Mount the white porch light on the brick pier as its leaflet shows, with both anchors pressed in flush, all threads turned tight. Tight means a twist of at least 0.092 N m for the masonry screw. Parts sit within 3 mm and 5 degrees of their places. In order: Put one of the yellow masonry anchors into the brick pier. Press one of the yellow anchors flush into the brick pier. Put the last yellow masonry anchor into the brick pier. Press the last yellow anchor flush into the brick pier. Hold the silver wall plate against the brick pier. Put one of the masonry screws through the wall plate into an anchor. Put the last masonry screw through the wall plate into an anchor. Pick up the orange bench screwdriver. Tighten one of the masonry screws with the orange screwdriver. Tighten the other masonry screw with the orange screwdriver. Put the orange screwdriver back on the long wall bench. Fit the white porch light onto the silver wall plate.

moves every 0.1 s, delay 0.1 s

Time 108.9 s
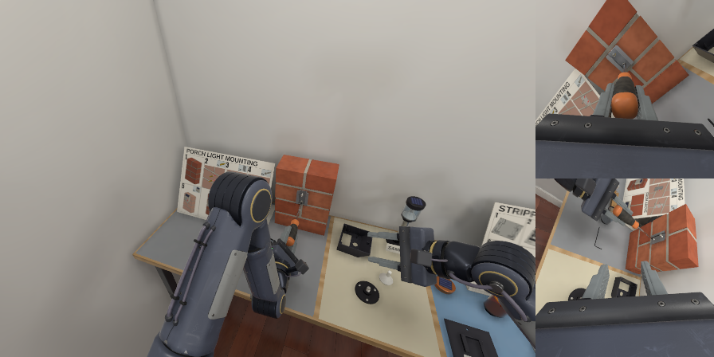C536 R563618338448558562504429570048e636627253 L520646373533500594566572476029e484570328

L498499499482500449500
L499499500482500448500
L499499499482500448500
L499499499483500448500
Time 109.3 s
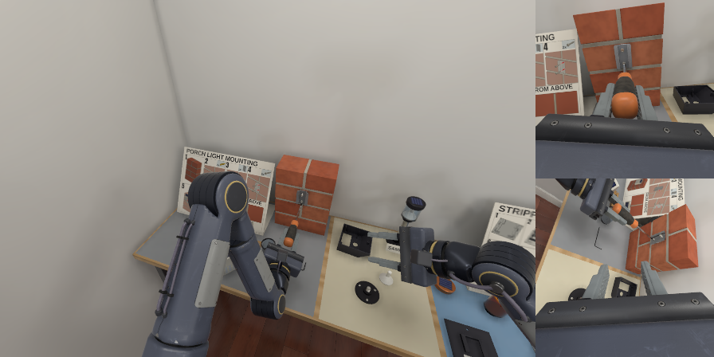C536 R563618338448558562504429570048e636627253 L519646373533500595595498467029e471575335

L499499499483500449500e467522516
L499499500482500447500
L499499500482500447500
L499500499483500447500
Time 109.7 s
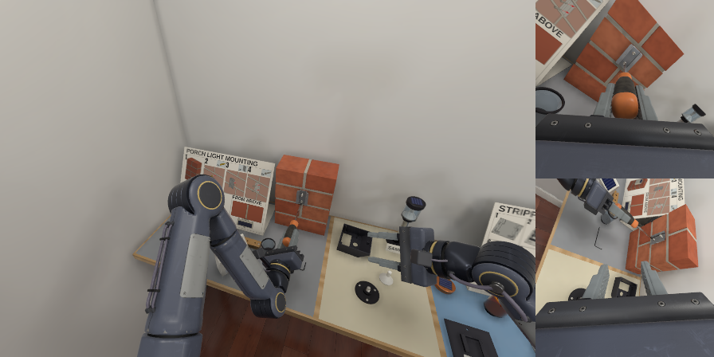C536 R563618338448558562504429570048e636627253 L519646373532501595563425479029e457585341

L499499499483500448500
L500499499483501448500
L500499499483501448500
L499499499482500449500
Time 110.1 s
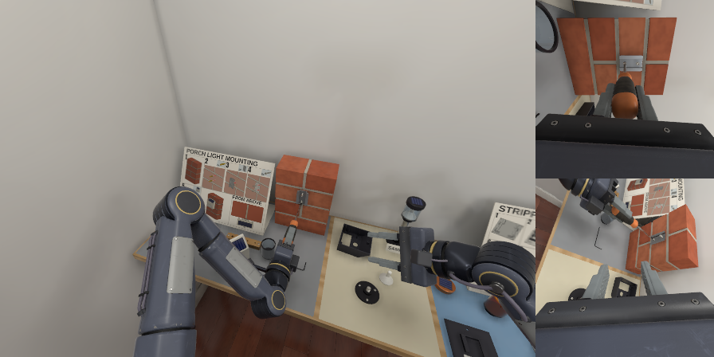C536 R563618338448558562504429570048e636627253 L519646373533500595489401504029e443600345

L499499499482500449500
L500499499483500447500
L500499499483500448500
L499500499482500448500
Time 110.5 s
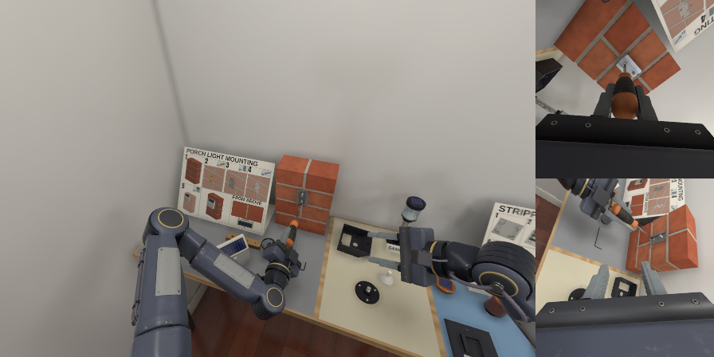C536 R563618338448558562504429570048e636627253 L519646373532501595423442527029e431620344

L499499499483500449500
L500499499483500448500
L500499499483500448500
L499500499483500450500
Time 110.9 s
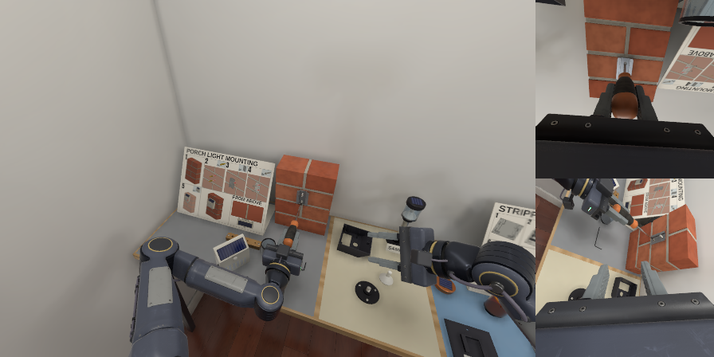C536 R563618338448558562504429570048e636627253 L520646373533501595408522532029e425645337

L499499500487500463500
L500499501492500476500
L502499503497500488500
L502500505500500497500
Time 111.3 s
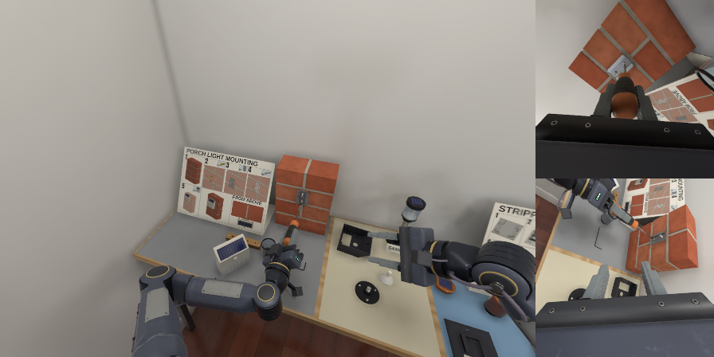C536 R563618338448558562504429570048e636627253 L520646374533500595430568524029e424658332

L501500504502500505500
L500499502504500511500
L500499502505500515500
L500499502507500520500
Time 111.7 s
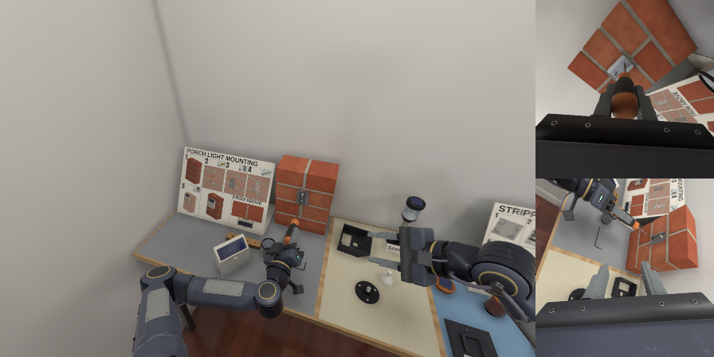C536 R563618338448558562504429570048e636627253 L520646375533500595424560526029e424653334

L500499501512500533500
L500500501517501546500
L500499502519501552500
L500499502519500553500
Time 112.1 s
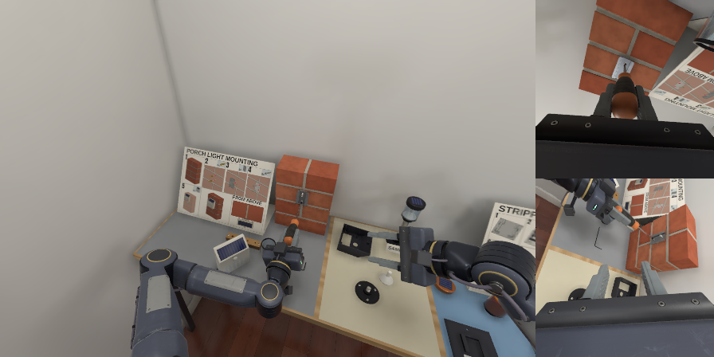C536 R563618338448558562504429570048e636627253 L520646375533500595406506533029e426634341

L501499501519500553500
L500499502519500554500e523440510
L500499502518501552500
L500499502518501553500
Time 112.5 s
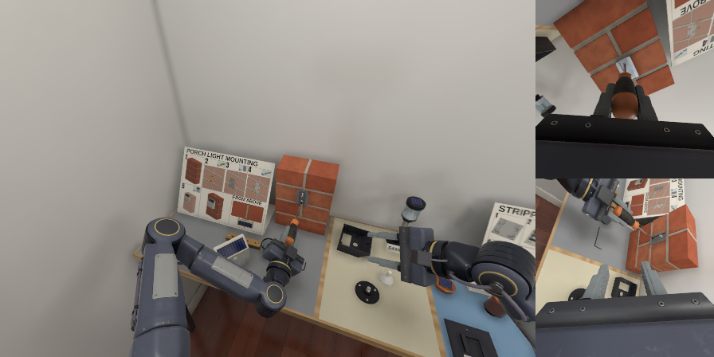C536 R563618338448558562504429570048e636628253 L520647375532500595432430523029e436611345

L500499502519501554500
L500499502519501554500
L500499501518501553500
L501498501518500553500
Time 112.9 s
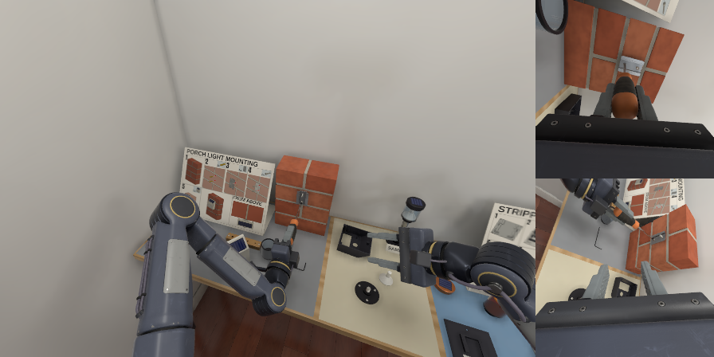C536 R563618338448558562504429570048e636628253 L520647375532500595503400499029e449593344

L501499501519501553500
L500499502518501553500
L500498502518501553500e528474486
L500499502518501553500
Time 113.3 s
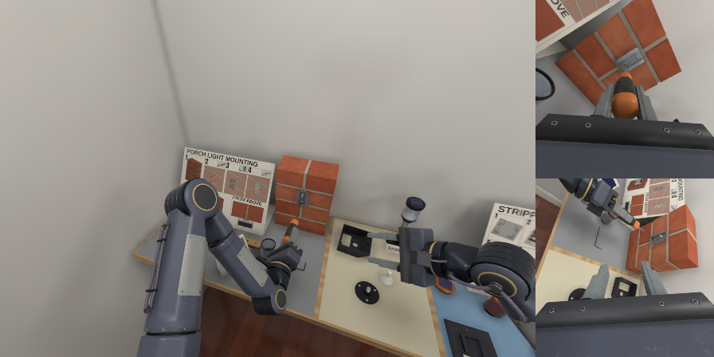C536 R563618338448558562504429570048e636628253 L520647375532500595572435476029e463581340

L500499502519501554500
L500499501518500553500
L501498501518500553500
L500499502518501553500
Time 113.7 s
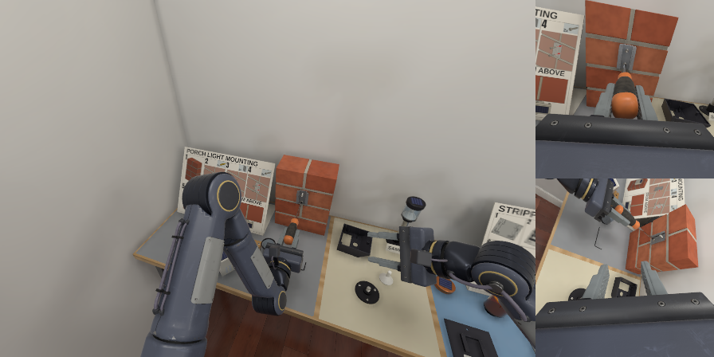C536 R563618338448558562504429570048e636627253 L520646375532500595594514468029e477573333

L500499502518501553500
L500499502517501549500e526491482
L500498502510500531500
L500498502504501511500
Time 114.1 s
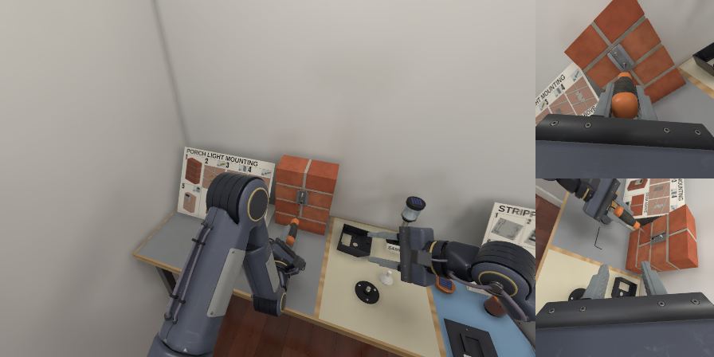C536 R563618338448558562504429570048e636627253 L520646376532500595558579480029e488569326

L500499502501501503500
hold
hold
L499499497498501495500
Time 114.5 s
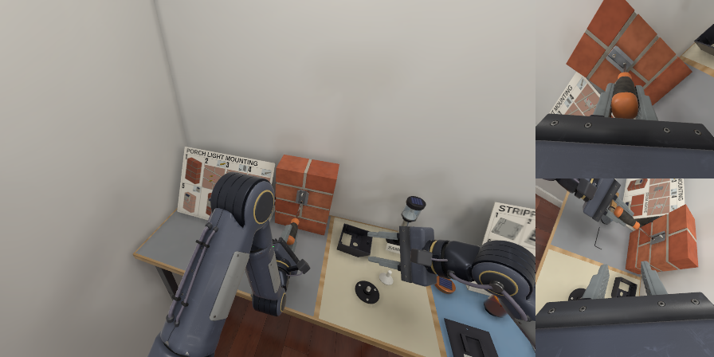C536 R563617338448558562504429570048e636627253 L520646376532500595554582482029e489569326

L498499493495501486500
L498499493489501470500
L498497497485500456500
L498498499483500449500
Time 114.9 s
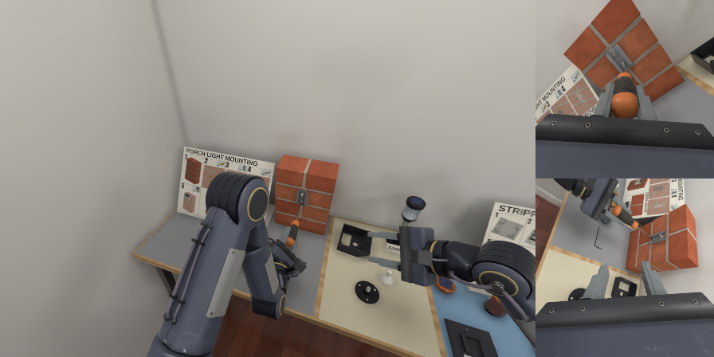C536 R563617338448558562504429570048e636627253 L520646374533500594577557473029e481571330

L498499499483500449500
L499499499482500449500
L499499500482500447500e466519518
L499500500482500448500
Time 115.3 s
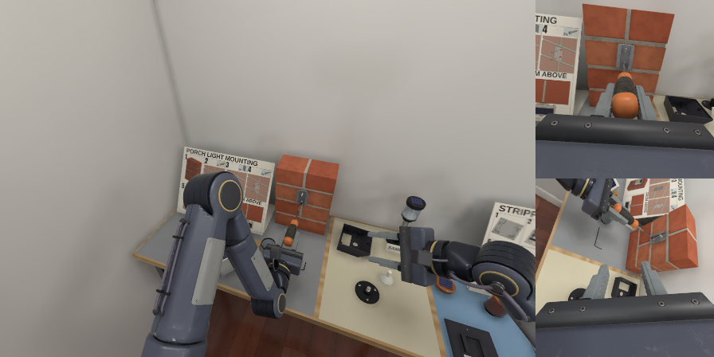C536 R563617338448558562504429570048e636627253 L520646373533501595592479468029e467577337

L499500499482500447500
L499499499483500448500
L499499499483500448500
L499499499483500448500
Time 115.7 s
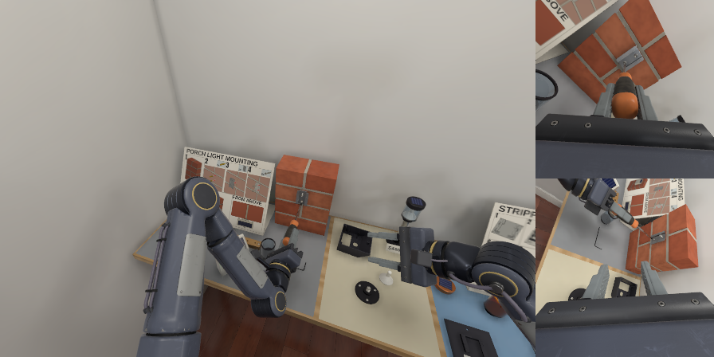C536 R563618338448558562504429570048e636627253 L519646374532501595547413485029e454588343

L500499499483500448500
L500499499483501448500e467539506
L499499499483501448500
L499499499483500448500
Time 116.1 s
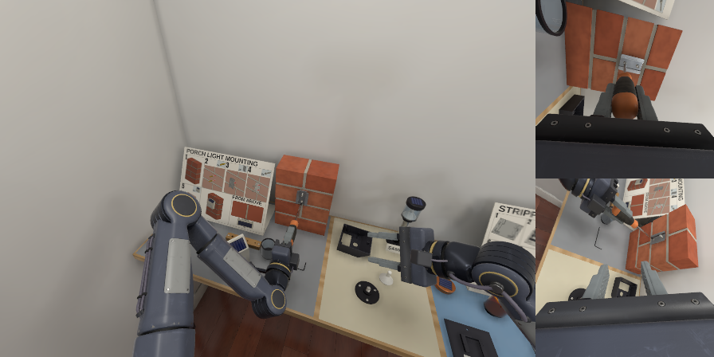C536 R563618338448558562504429570048e636627253 L519646373533500595471405510029e440604345

L500499499482500447500
L500499499483500449500
L499500499482500448500
L499500499482500447500
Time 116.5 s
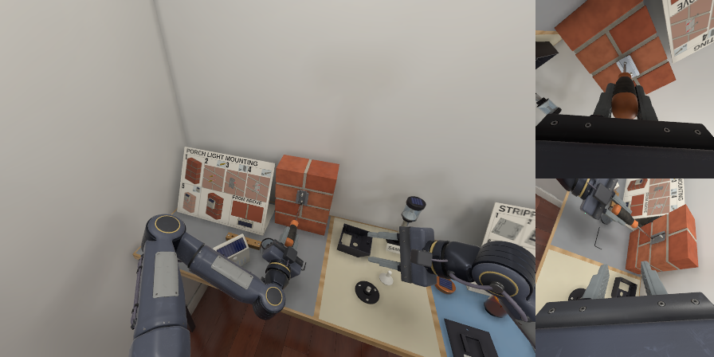C536 R563618338448558562504429570048e636627253 L520646373532501595414460530029e429626343

L499499499483500448500
L500499499483500448500
L500499499483500450500
L500499500487500462500
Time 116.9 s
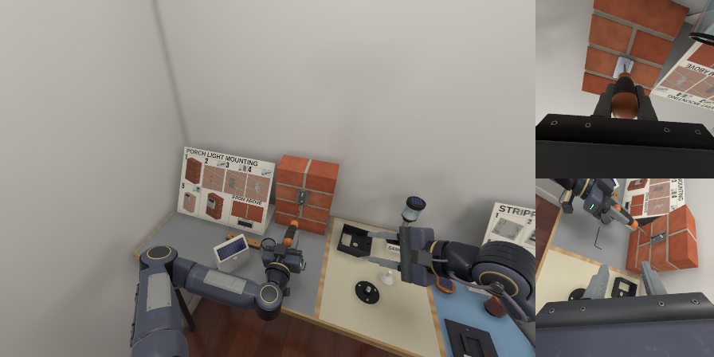C536 R563618338448558562504429570048e636627253 L520646374533501595413541529029e424651335

L500499501492500476500
L501499504497500488500
L502500506
L501500504502500505500
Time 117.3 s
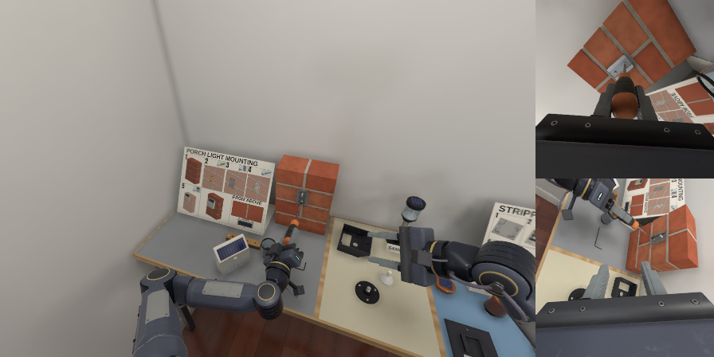C536 R563618338448558562504429570048e636627253 L520646375532500595431568524029e425658332

L501499501504500511500
L500499501505500515500e499480510
L500499502507501520500
L500499502512501533500
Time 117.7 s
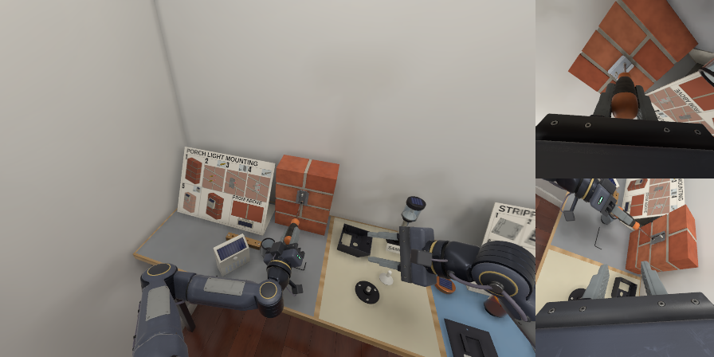C536 R563618338448558562504429570048e636627253 L520646376532500595420554527029e424650335

L501500501517500546500
L501499501518500552500
L500499502519501554500
L500499502519501553500
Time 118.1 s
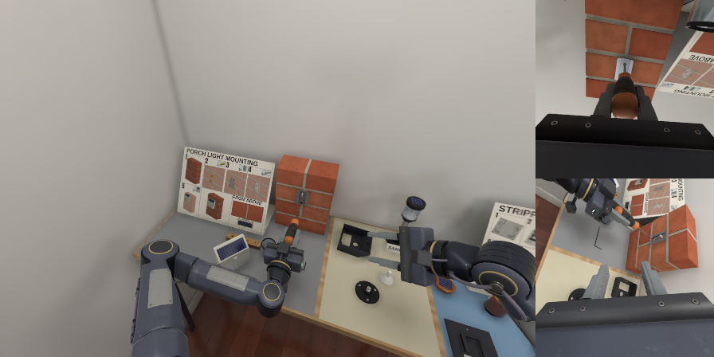C536 R563618338448558562504429570048e636627253 L520646376532501595406486532029e428628343

L500499502519501554500
L500499502518500553500
L500499501519500552500
L500499502519501554500
